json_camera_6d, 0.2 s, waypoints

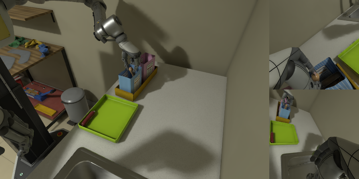R -286 131 373, 1 77 64, 94 -23 26, 31, tips 15 27 134, 25 74 136, 6 74 135, -11 75 132. L -18 -107 847, 0 78 63, -87 -31 39, 8, tips 16 -34 134, 16 -68 136, 7 -47 77, -11 -44 68. Base. Camera 607, -1 -77 -64
{"right": {"position": [-0.286, 0.131, 0.373], "rotation": [-0.346, -0.595, 0.725, 0.938, -0.230, 0.259], "gripper": 0.031, "thumb": [0.015, 0.027, 0.134], "index": [0.025, 0.074, 0.136], "middle": [0.006, 0.074, 0.135], "ring": [-0.011, 0.075, 0.132]}, "left": {"position": [-0.018, -0.107, 0.847], "rotation": [-0.499, 0.542, -0.676, -0.866, -0.312, 0.390], "gripper": 0.008, "thumb": [0.016, -0.034, 0.134], "index": [0.016, -0.068, 0.136], "middle": [0.007, -0.047, 0.077], "ring": [-0.011, -0.044, 0.068]}, "base": [0.000, 0.000, 0.000]}

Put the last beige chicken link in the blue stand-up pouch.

{"right": {"position": [-0.287, 0.130, 0.373], "rotation": [-0.346, -0.595, 0.726, 0.938, -0.230, 0.259], "gripper": 0.031, "thumb": [0.015, 0.028, 0.134], "index": [0.025, 0.074, 0.136], "middle": [0.006, 0.074, 0.135], "ring": [-0.011, 0.074, 0.131]}, "left": {"position": [-0.018, -0.089, 0.862], "rotation": [-0.499, 0.543, -0.675, -0.866, -0.308, 0.393], "gripper": 0.004, "thumb": [0.016, -0.037, 0.133], "index": [0.016, -0.066, 0.135], "middle": [0.007, -0.047, 0.077], "ring": [-0.011, -0.044, 0.068]}, "base": [0.000, 0.000, 0.000]}
